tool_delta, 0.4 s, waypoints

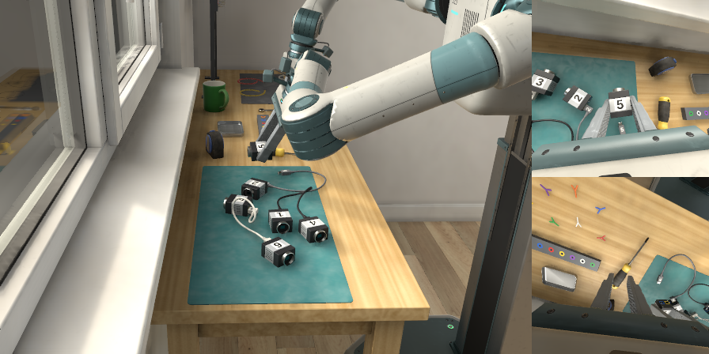R 67 496 1486, -20 98 -6, 29 0 -96, 31. L 3 535 1314, -45 88 17, -16 -26 95, 44. Base. Camera 611, 1 42 91, 100 -3 0

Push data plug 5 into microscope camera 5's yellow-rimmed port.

R480607536500500501500 L502487482457482440490 B500500500
